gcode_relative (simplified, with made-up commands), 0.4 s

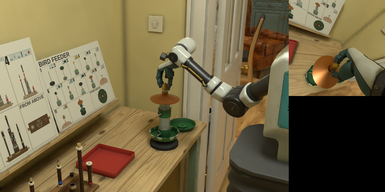R 576 -427 1054, 1 1 -100, 89 -46 1, 29, tips 15 25 124, 24 69 126, 6 69 126, -10 40 65, -22 39 58. Base. Camera -52 1034 1623, 42 -83 -36, -89 -45 0

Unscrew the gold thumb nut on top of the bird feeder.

G91 G1 X0.0 Y0.0 Z0.0 A0.2 B-0.2 C-47.0 S28.6
